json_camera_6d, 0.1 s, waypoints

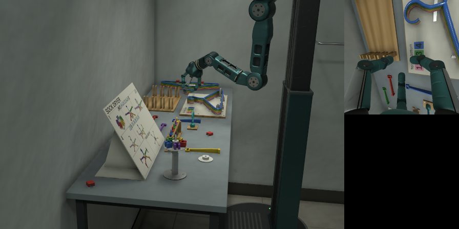R 83 -145 2289, -35 81 47, 61 58 -54, 45, tips 0 -30 153, 26 15 152, -27 15 152. Base. Camera 1528, 1 -95 -30
{"arm": {"position": [0.083, -0.145, 2.289], "rotation": [0.709, -0.097, 0.699, 0.611, 0.580, -0.539], "gripper": 0.045, "thumb": [0.000, -0.030, 0.153], "index": [0.026, 0.015, 0.152], "middle": [-0.027, 0.015, 0.152]}, "base": [0.000, 0.000, 0.000]}

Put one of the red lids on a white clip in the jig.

{"arm": {"position": [0.080, -0.133, 2.171], "rotation": [0.500, -0.150, 0.853, 0.751, 0.565, -0.341], "gripper": 0.045, "thumb": [0.000, -0.030, 0.153], "index": [0.026, 0.015, 0.152], "middle": [-0.026, 0.015, 0.152]}, "base": [0.000, 0.000, 0.000]}
